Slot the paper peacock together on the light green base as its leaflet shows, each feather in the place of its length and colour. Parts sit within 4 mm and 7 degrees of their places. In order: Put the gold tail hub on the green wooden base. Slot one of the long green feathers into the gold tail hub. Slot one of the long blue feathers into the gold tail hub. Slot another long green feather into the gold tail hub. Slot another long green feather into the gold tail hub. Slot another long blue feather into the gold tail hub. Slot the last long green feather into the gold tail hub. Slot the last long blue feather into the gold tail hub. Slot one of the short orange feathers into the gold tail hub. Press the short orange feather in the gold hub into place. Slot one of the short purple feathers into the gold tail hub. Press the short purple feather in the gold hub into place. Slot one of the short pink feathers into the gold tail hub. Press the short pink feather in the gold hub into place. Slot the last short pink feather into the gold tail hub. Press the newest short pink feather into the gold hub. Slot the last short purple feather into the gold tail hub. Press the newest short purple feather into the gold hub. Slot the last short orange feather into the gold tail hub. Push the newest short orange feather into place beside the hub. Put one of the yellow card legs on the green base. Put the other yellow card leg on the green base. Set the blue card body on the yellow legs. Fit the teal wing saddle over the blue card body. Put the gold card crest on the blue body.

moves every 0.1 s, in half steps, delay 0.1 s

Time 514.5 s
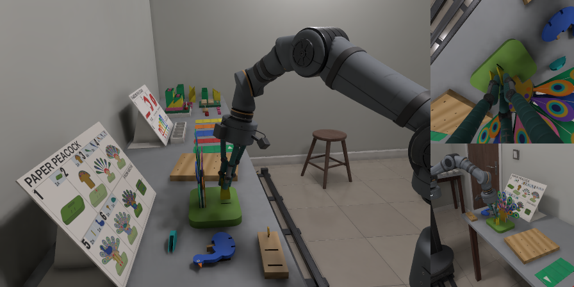C519 R505600447476597499505500400009e552508401

R499508498
R501508497
R501508497
R501506497501502502500
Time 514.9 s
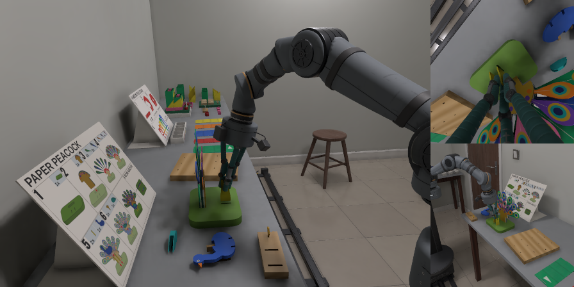C519 R505601447476597499505500400009e551508401

R499506498
R500502500500500500500
R500502500
hold
